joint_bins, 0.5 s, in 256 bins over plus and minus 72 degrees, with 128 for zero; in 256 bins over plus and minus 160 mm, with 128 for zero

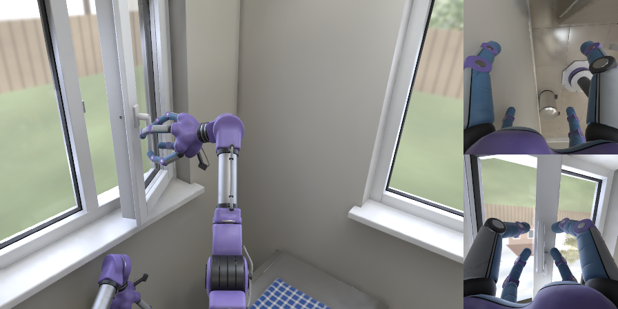R joints 100 2 36 94 -107 -54, 812 -57 1591, 41 85 -31, -58 51 64, 68, tips 0 -44 179, 43 0 179, 0 44 179, -46 0 179. L joints 47 -16 55 122 130 -128, 714 86 892, 0 0 -100, 0 -100 0, 195, tips 0 110 179, 110 0 179, 0 -110 179, -110 0 179. Camera -276 -225 2080, 89 -7 -44, -6 -100 3

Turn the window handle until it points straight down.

127 138 138 143 112 142 86 128 130 128 128 128 128 128 128 128 129 128 128 128 128 128 128 128 128 255 128 128 128 128 128 128 128 128 128 128 128 128
